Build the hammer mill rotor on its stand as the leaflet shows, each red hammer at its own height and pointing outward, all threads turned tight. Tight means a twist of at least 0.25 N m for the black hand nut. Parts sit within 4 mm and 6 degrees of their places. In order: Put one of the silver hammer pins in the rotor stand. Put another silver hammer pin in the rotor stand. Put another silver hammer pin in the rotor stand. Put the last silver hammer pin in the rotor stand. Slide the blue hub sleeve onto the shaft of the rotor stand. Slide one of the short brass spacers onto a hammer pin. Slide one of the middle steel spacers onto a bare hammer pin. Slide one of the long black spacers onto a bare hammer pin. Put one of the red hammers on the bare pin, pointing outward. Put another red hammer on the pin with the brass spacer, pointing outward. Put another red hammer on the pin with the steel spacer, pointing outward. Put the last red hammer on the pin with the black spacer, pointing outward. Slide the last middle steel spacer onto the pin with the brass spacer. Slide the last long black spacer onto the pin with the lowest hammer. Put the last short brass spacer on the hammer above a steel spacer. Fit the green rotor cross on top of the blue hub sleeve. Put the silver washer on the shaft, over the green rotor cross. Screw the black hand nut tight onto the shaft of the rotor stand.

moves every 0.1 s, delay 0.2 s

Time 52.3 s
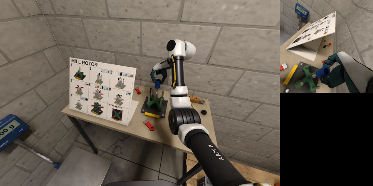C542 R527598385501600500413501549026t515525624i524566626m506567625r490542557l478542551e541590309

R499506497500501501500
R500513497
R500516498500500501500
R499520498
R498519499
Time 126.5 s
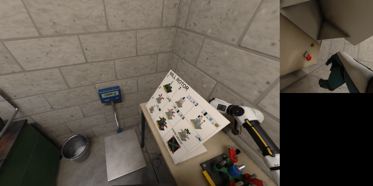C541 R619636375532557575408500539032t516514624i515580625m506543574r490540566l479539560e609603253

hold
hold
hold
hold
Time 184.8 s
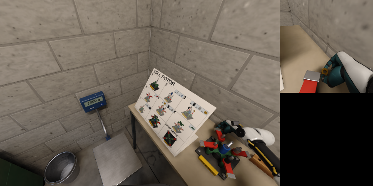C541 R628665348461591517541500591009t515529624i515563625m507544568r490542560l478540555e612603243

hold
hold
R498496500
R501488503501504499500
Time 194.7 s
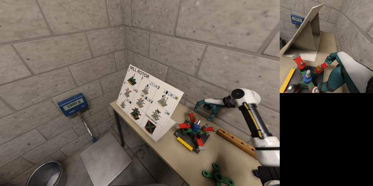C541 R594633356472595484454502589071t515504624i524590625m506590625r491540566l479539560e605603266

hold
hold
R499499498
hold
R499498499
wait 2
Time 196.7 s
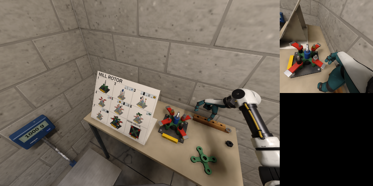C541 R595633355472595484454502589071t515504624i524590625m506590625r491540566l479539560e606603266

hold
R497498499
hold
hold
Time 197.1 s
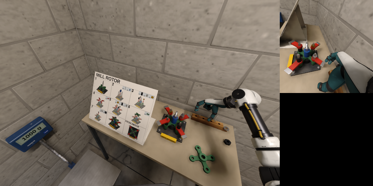C541 R595633355472595484454501589071t515504624i524590625m506590625r491540566l479539560e604603266

hold
hold
R496506495501509498500
R491515490501517496500
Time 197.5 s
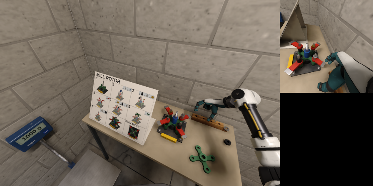C541 R594633355472595484454502589071t515504624i524590625m506590625r491540566l479539560e605603266

R487522484501524494500
R487522482502526494500
R487520480502525494500
R489518479501523495500
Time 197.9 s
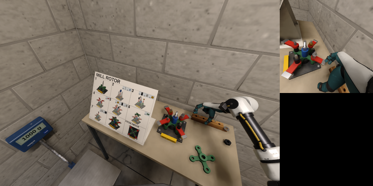C541 R592638352474596490473503596071t515504624i524590625m506590625r491540566l479539560e607605255

R491517476500522495500
R494517473500522495500
R495517468500523494500
R496516464499523494500
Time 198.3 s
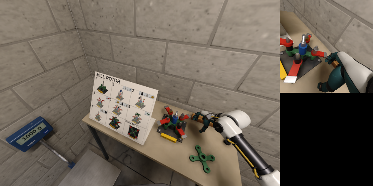C541 R588647345480598500506502600071t515504624i524590625m506590625r491540566l479539560e606610241

R496516459498524493500
R498516456497525493500
R498517452496526493500
R499516453496524493500
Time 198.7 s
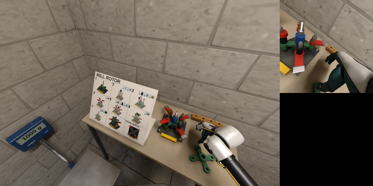C541 R587654331488599504537501593071t515504624i524590625m506590625r491540566l479539560e598618227

R499513462496519494500
R499509474497513496500
R499505488498507498500
hold
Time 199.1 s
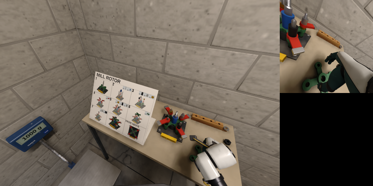C541 R588660312498600502566500575071t515504624i524590625m506590625r491540566l479539560e581626214

hold
hold
hold
hold
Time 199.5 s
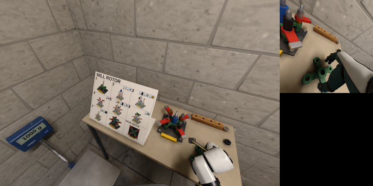C541 R588662309500600501570500571071t515504624i524590625m506590625r491540566l479539560e577628212

hold
R499499503
hold
hold
R498499501
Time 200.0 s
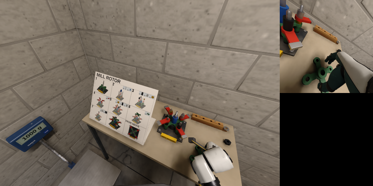C541 R588662309500600500570500571071t515504624i524590625m506590625r491540566l479539560e577628212

hold
hold
R501509500t500512500i500489500m500489500
R502518500499500500500t500513500i500488500m500488500
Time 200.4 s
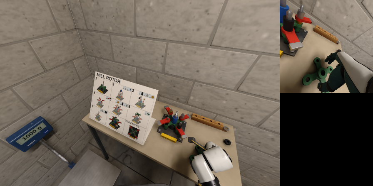C541 R588662309500600500570500571071t515504624i524590625m506590625r491540566l479539560e576628212

R502522499t500512500i500488500m500488500
R500519500t500510500i500490500m500489500
R499511500t500506500i500497500m500497500l500500499
Rt500507499i500497499m500497499r499501498l500500498
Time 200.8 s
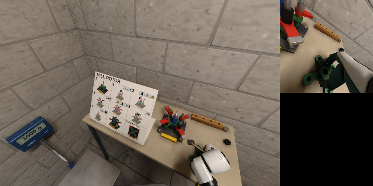C541 R589669309500600500570501571046t515516624i524577625m506578625r491540566l479539560e575628212

R498503500t501508499i500496499r500500497l500500497
Rt500509499m500496499
Ri500494499r500500497l500500498
Rt500511498m499495499l500501498
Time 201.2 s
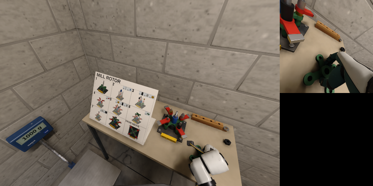C541 R589670309500600500570500571044t515518624i523577625m506577625r490540563l479539557e574629211

Rt500512498i500493500
R499502500499499500500t501513498m499494499r500501499
Rt501514498i500492500r500501499l500500499
Rt501515497i500492499m500493499r500501498
Rt500516497i500491499l500500499
Rt500517496i500491498m500493498
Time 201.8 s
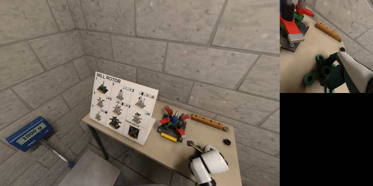C541 R589670309500600500570500572042t516519624i523576625m506576625r490541560l478540555e574629211

Rt500519496i500490498m499492498l500501499
hold
R499499500t500521495i500489498m499491498r500501499
R498489501
R497477504t500523494i500488498r500501498l501500499
R493462514500499500500t500524494i500486498m499487497
R488453525500498500500t502522494i500489498m499486496l500500499
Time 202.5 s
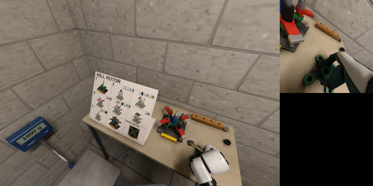C541 R588668309500600499570501572036t516523624i522573625m507574625r490542558l478541553e574629211

R483452533500497500500i500492499m500490498l500501499
R481455537t501508498i499492499m500492499
R480458540499497500500t498486507i501504503m501503504r500498509l501498507
R480460541499497499500t498487507i501503503m501503504
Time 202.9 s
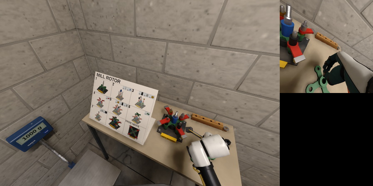C541 R584651319500600500568500574000t517547617i523558622m506559621r490542557l478542552e572633224

R485472529t498490505i501501502m500501503
R492487513500499500500t499500502i501497501m500497501
Rt500504501i500495500m500496501l500500501
Rt500504500i500494500m500495500
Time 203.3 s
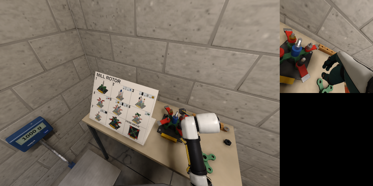C541 R578638332500600499566501576010t515535624i523560625m506560625r490540566l479539559e557636249

R499498499t500505500i500494500m500495500
Rt500505500i500494500m500494500
Rt501505499i499496499m500497499
Rt502517493i498490496m499492496r500500498l500500498
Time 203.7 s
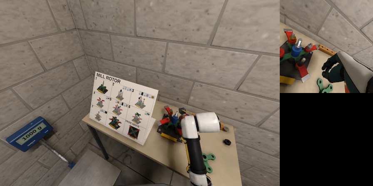C541 R577638332500600499565501576000t515540625i524554626m506554625r490540566l479539560e557636250

Rt503527487i496486494m499487493r500500497l500500497
R500499499r500500498l501500498
R503506492t502514494i499495498m499497498
R508515484500499500500t500486501i503520503m498517502r500500501l500500501
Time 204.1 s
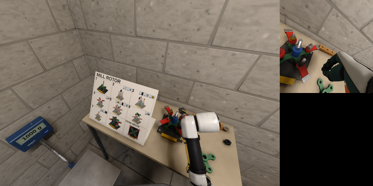C541 R577638332500600499565501576000t515545623i523551625m508551624r490540564l479539558e557636250

R513526473500498500500t500465501i504533501m499532502r500500502l500500502
R517533465t500457501i502538500m501535501
R519538461501498500500t500469500i499522498m499524500
R519538461i498510498m499512499
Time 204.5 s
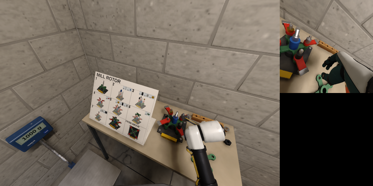C541 R582645325500600499564501577033t516526625i525574628m507572627r490540565l479539559e565636239

R515531468
R509522478
R504512489500499500500t499500500m500500499
R501504497
